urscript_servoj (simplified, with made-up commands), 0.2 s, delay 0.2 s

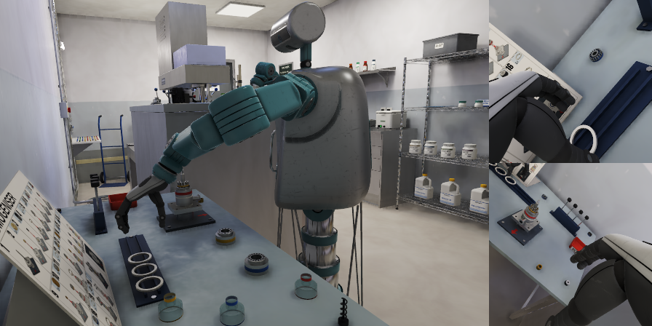R joints 67 69 -24 137 100 -89 21, 332 -228 348, 0 0 -100, 70 71 0, 96, tips 15 -12 123, 21 106 124, 4 106 125. L joints 39 84 -58 123 33 -68 89, 408 433 91, 0 0 -100, -82 -57 0, 75, tips 15 -2 124, 24 -92 126, 6 -92 125. Torso joints 364. Base. Camera -109 1109 393, 32 -93 -18, -95 -32 -3
right: servoj([1.1707, 1.1974, -0.4238, 2.3978, 1.7439, -1.5573, 0.3615])
right: rq_move(0)
right: set_thumb([0.015, -0.012, 0.123])
right: set_index([0.021, 0.106, 0.124])
right: set_middle([0.004, 0.106, 0.125])
left: servoj([0.6805, 1.4590, -1.0160, 2.1552, 0.5696, -1.1895, 1.5535])
left: rq_move(55)
left: set_thumb([0.015, -0.002, 0.124])
left: set_index([0.024, -0.092, 0.126])
left: set_middle([0.006, -0.092, 0.125])
set_torso([0.364])
set_base([0.000, 0.000, 0.0000])

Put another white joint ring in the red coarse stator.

left: servoj([0.6016, 1.4122, -1.0550, 2.0060, 0.4781, -1.1590, 1.7101])
left: set_index([0.024, -0.092, 0.125])
